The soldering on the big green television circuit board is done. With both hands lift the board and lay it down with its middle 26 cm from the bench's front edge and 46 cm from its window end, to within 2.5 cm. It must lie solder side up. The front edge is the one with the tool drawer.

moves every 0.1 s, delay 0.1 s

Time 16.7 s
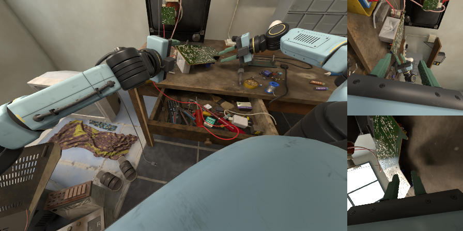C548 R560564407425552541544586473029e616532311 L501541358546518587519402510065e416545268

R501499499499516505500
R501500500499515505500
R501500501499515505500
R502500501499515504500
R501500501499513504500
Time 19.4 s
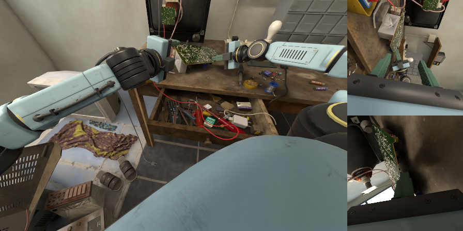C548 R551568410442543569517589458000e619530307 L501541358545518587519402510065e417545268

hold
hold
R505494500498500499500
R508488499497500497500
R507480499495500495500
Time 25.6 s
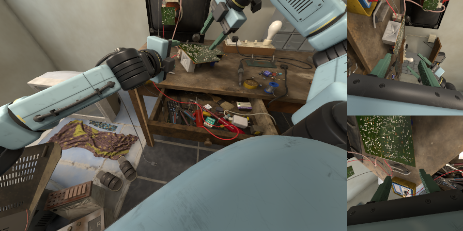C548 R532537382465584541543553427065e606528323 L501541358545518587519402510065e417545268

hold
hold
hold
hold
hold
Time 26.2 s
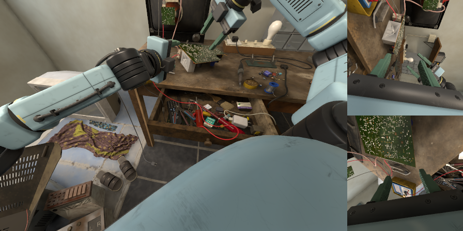C548 R532537382465584541543553427065e606528323 L501541358545518587519402510065e417545268

done
